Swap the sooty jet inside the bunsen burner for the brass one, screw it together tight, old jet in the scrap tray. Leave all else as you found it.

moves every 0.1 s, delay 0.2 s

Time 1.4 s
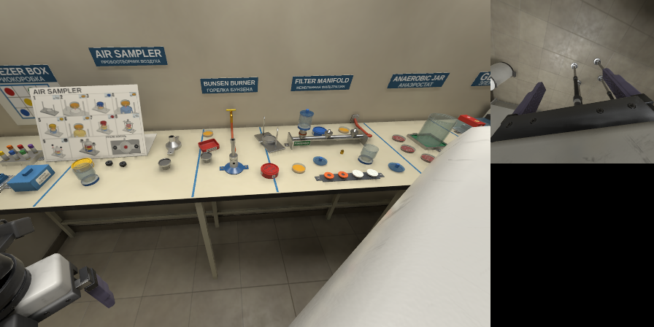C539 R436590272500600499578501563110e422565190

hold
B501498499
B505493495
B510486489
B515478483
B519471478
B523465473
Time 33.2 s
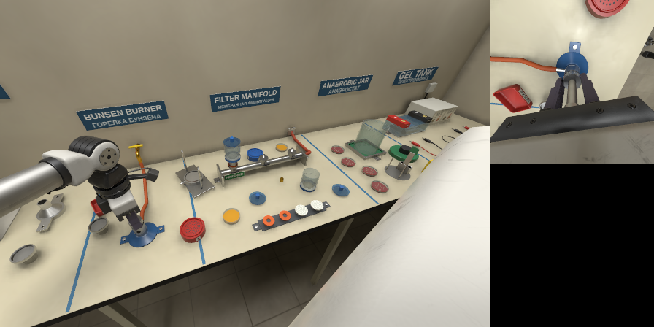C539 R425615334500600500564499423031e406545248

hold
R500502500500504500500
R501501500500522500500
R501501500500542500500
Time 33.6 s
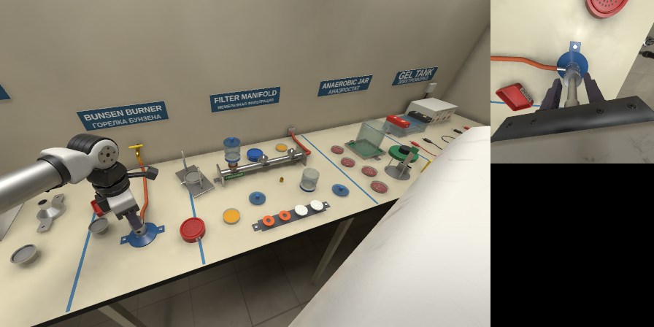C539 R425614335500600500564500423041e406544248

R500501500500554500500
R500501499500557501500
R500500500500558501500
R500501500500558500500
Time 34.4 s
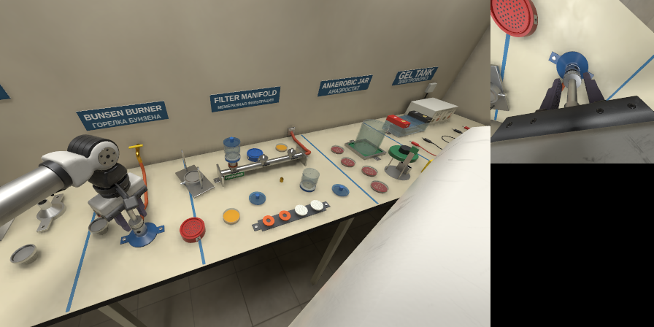C539 R425614335500600500439500421041e402557248

R500500500500557500500
R500501500500557500500
R500501500500558500500e498514503
R501500500500558501500
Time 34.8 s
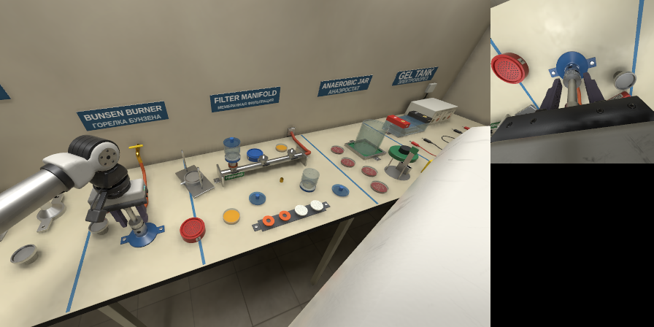C539 R425614335500600500401500488041e401561248

R500500500500557501500
R500500500500557500500
R500501500499557500500
R500501500500558500500e499512503
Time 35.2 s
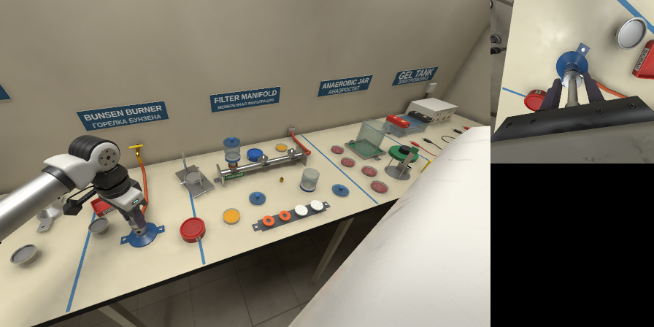C539 R425614335500600500422499562041e401566249

R500500500500558501500
R500500500500557500500
R500500500500557500500
R500501500500557500500e501493500
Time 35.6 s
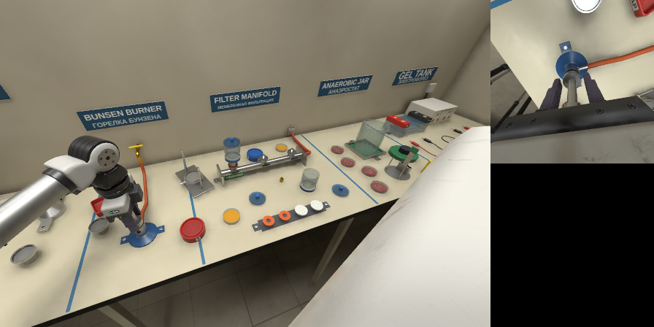C539 R425614335500600500489500599041e400570250

R500501500500558501500
R500500499500558501500
R500500500500558500500
R500500500500554500500
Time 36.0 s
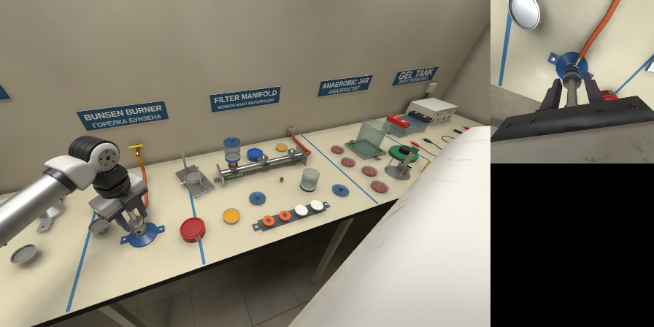C539 R425615335500600500563500578041e400569250

R500500500500535500500
R500500500500515500500
hold
R500500500500500500480
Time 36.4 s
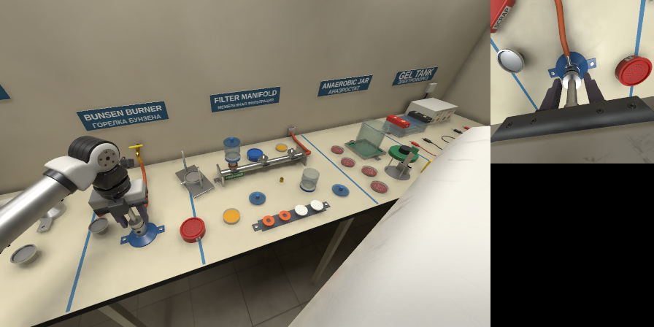C539 R425615335500600500596500528041e400571250

hold
hold
hold
hold
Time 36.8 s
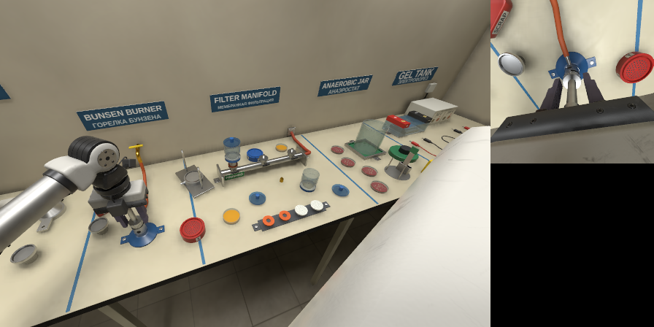C539 R425615335500600500596500527032e400571250

hold
R500500500500496500500
R500500500500478500500
R500500500500458500500
R500500500500445500500
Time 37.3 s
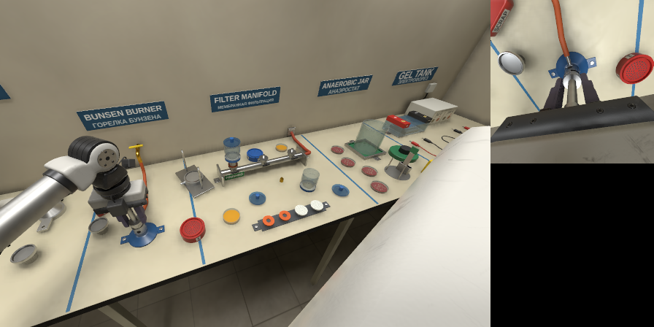C539 R425615335500600500593500537032e400571250

R500500500500443500500
R500500500500443500500
R500500500500443500500
R500500500500442500500
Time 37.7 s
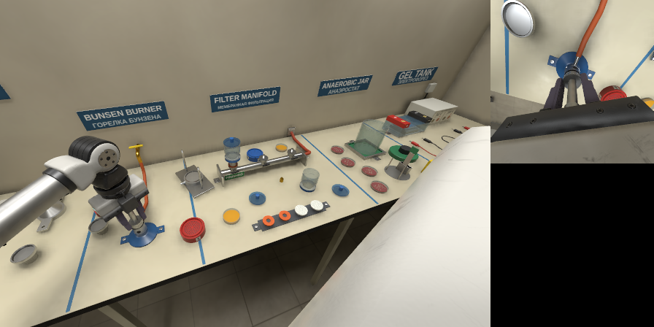C539 R425615335500600500542500591032e401567249

R500500500500442499500
R500500500500442499500
R500500500500443500500
R500500500500443500500
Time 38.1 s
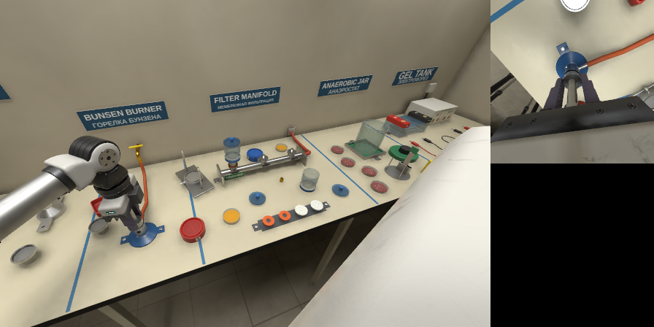C539 R425615335500600500464500593032e401563249

R500500500500443500500
R500500500500442500500
R500500500500442500500
R500500499500442499500
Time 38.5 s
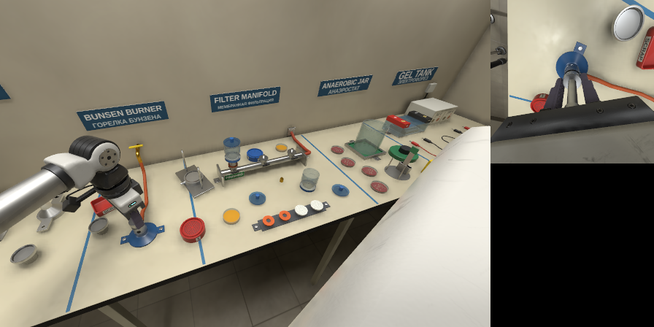C539 R425615335500600500409500541032e402557248

R500500499500443499500
R500499499500443500500e503488499
R500499500500442500500
R500498500500442499500
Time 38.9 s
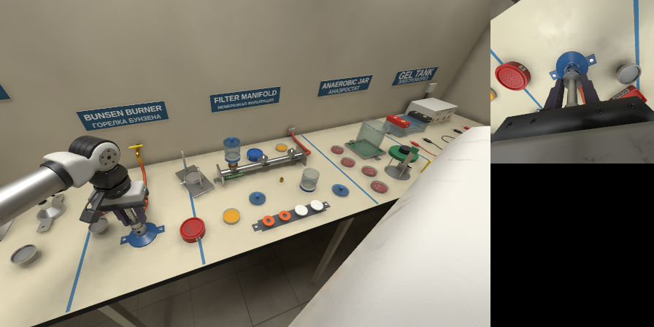C539 R425615335500600500407500464032e404552248

R501498500500443500500e502493499
R501498500501443500500e500500499
R501497500501443500500
R501497500501442499500e501498499
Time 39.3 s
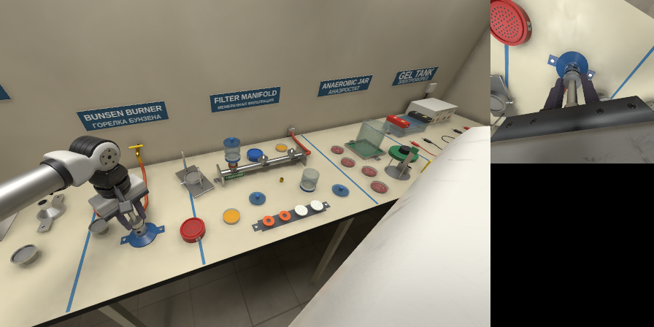C539 R425615335500600500460500408032e405549248

R500497500500442499500e500501500
R500496500500442499500
R500496500500446500500
R500498500500465500500e503491500
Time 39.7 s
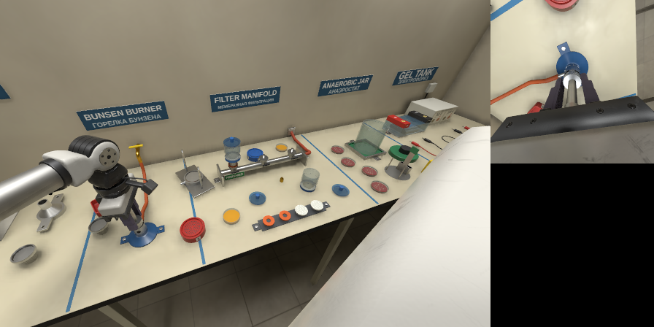C539 R425614335500600500537500407032e405548248

R500500500500485500500
R500500500
hold
hold
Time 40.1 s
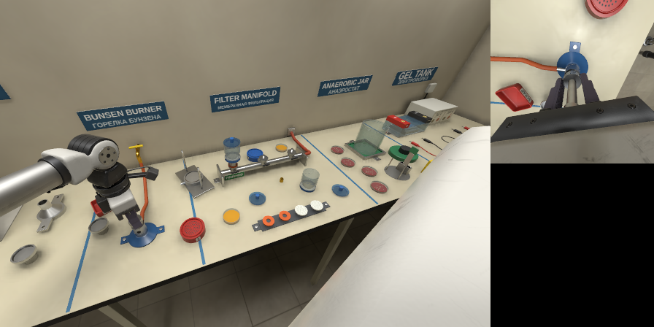C539 R425614335500600500564500424032e406545248

hold
R500493500
R500486500e499504499
R500481500e497509499
R500483500e497508499
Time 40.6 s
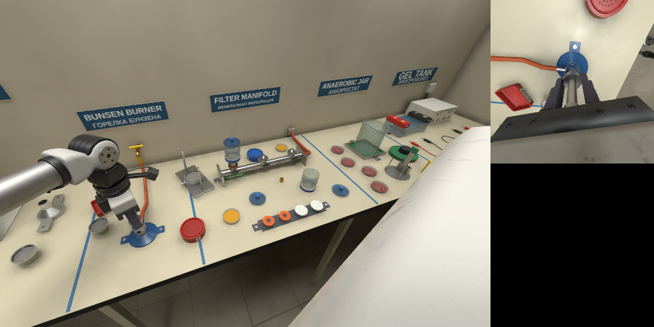C539 R426612335500600500564500423032e406545248

R500488500
hold
hold
hold
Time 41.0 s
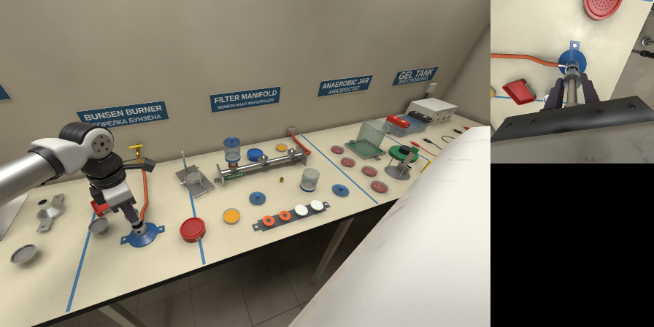C539 R425606335500600500564500423032e405547247

R496497497
R491494493
R480496485
R471503479
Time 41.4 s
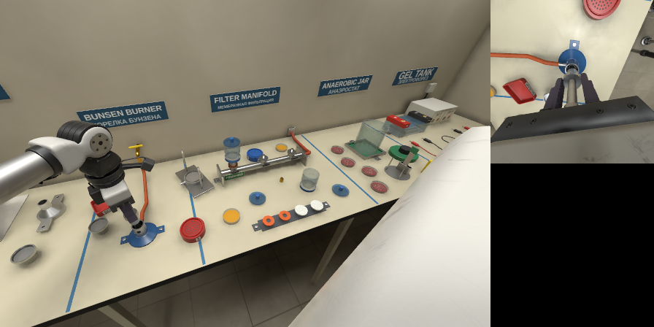C539 R424605333500600500564500423032e405547246

R464510473
R462515472
R465520474
R471525479
